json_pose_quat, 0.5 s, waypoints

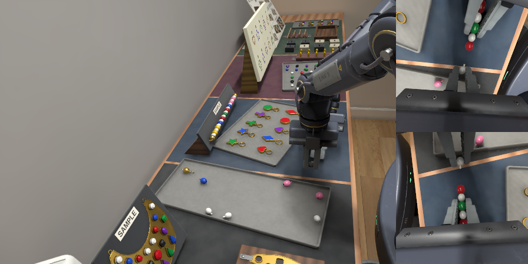R 350 -47 856, -3 57 -82, 100 4 0, 15. L 349 36 885, 0 0 -100, -98 -21 -1, 13. Base. Camera 205 719 1440, 49 -69 -53, -85 -50 -14
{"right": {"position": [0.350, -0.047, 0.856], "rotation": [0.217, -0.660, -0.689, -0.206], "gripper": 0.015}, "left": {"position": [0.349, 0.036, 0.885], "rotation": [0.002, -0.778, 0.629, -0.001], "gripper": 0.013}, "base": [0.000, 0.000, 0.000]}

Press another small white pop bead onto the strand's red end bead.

{"right": {"gripper": 0.000}, "left": {"position": [0.345, 0.022, 0.856], "rotation": [-0.002, -0.799, 0.601, 0.001], "gripper": 0.000}}
